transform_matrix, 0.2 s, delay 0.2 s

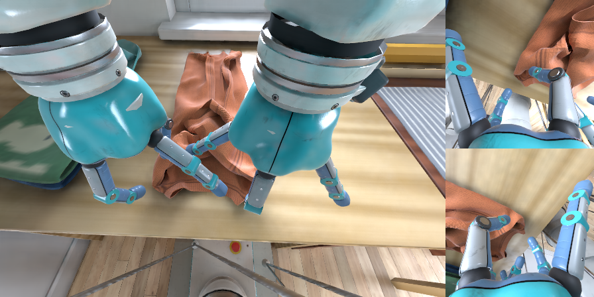R 233 -45 49, -6 2 -100, -94 35 6, 45, tips 0 -29 123, 94 0 111, 0 29 123, -94 0 111. L 242 93 49, -6 -1 -100, 94 -34 -5, 44, tips 0 29 123, 96 0 108, 0 -29 123, -96 0 108. Base. Head 0 56. Camera 148 0 238, 56 0 -83, 0 -100 0
right matrix: -0.346 -0.937 -0.056 0.233 -0.938 0.345 0.023 -0.045 -0.002 0.060 -0.998 0.049; gripper: 0.045; thumb: 0.000 -0.029 0.123; index: 0.094 0.000 0.111; middle: 0.000 0.029 0.123; ring: -0.094 0.000 0.111
left matrix: 0.342 0.938 -0.061 0.242 0.939 -0.343 -0.014 0.093 -0.034 -0.053 -0.998 0.049; gripper: 0.044; thumb: 0.000 0.029 0.123; index: 0.096 0.000 0.108; middle: 0.000 -0.029 0.123; ring: -0.096 0.000 0.108
base: 0.000 0.000 0.000
head: 0.002 0.979

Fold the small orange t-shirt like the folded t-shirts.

right matrix: -0.347 -0.936 -0.056 0.234 -0.938 0.346 0.024 -0.045 -0.003 0.060 -0.998 0.047; thumb: 0.000 -0.030 0.123; index: 0.096 0.000 0.108; ring: -0.096 0.000 0.108
left matrix: 0.343 0.937 -0.061 0.243 0.939 -0.345 -0.014 0.093 -0.034 -0.053 -0.998 0.047; gripper: 0.045; index: 0.096 0.000 0.109
